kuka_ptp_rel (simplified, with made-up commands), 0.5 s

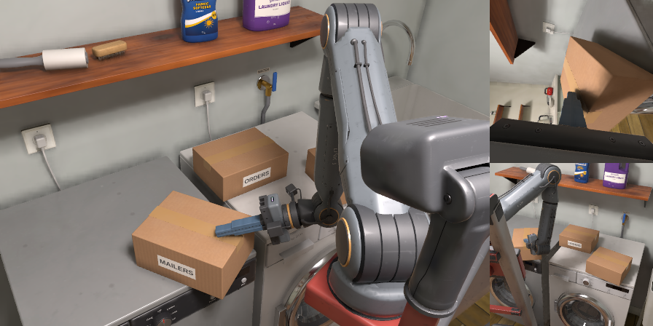R joints 47 53 139 97 73 -103, 411 -58 982, 73 62 -31, -23 -20 -95, 0. Torso joints 787. Camera -147 538 1774, 52 -63 -58, -76 -65 3

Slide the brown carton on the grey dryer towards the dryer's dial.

PTP_REL {A1 5.03, A2 -1.17, A3 1.81, A4 -6.65, A5 1.35, A6 -0.34}
